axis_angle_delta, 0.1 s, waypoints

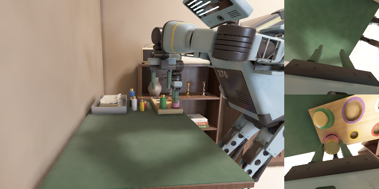R 354 -139 76, 0 0 -100, -1 -100 0, 47. L 498 153 213, 0 -1 -100, -99 -10 0, 55. Base. Camera 643 916 338, -8 -98 -21, -100 8 0

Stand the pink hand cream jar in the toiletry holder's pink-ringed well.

right position: 0.1 0.0 -0.9; rotation: 0.04 -0.01 1.00 0.5; gripper: 4.4
left position: 0.0 -0.1 0.0; rotation: -0.11 -0.99 -0.01 0.8
base: 0.0 0.0 0.0
